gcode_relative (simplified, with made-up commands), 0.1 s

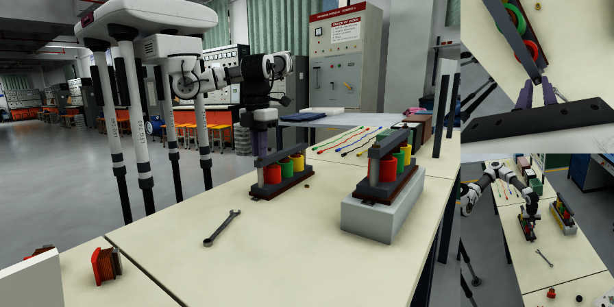R 634 -63 131, 0 0 -100, 97 -23 0, 19. Base. Camera 1083 -609 312, -70 67 -25, 71 70 -7

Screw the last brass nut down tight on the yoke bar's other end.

G91 G1 X-0.2 Y0.0 Z0.6 A0.0 B0.0 C10.6 S19.4
